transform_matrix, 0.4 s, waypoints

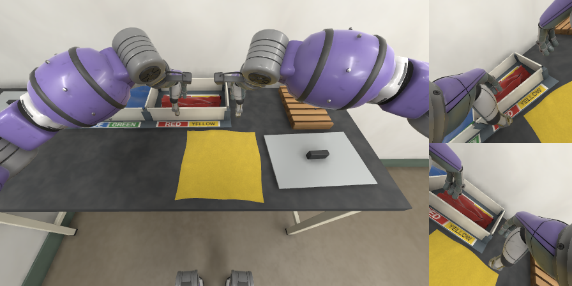R 566 -68 125, 1 0 -100, 100 6 1, 62, tips 15 9 125, 21 85 126, 4 86 125, -12 86 122. L 570 109 125, 1 0 -100, -99 11 -1, 62, tips 15 -9 124, 21 -85 125, 4 -86 125, -12 -86 122. Base. Head 0 54. Camera 169 0 470, 58 0 -81, 0 -100 0
right matrix: -0.062 0.998 0.011 0.566 0.998 0.062 0.002 -0.068 0.001 0.011 -1.000 0.125; gripper: 0.062; thumb: 0.015 0.009 0.125; index: 0.021 0.085 0.126; middle: 0.004 0.086 0.125; ring: -0.012 0.086 0.122
left matrix: -0.108 -0.994 0.013 0.570 -0.994 0.108 0.004 0.109 -0.006 -0.012 -1.000 0.125; gripper: 0.062; thumb: 0.015 -0.009 0.124; index: 0.021 -0.085 0.125; middle: 0.004 -0.086 0.125; ring: -0.012 -0.086 0.122
base: 0.000 0.000 0.000
head: 0.001 0.949

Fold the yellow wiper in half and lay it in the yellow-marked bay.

right matrix: -0.062 0.998 0.008 0.431 0.998 0.062 0.001 -0.104 0.000 0.008 -1.000 0.086
left matrix: -0.139 -0.990 0.001 0.438 -0.990 0.139 0.003 0.067 -0.004 -0.001 -1.000 0.086; thumb: 0.015 -0.008 0.124; index: 0.021 -0.086 0.125
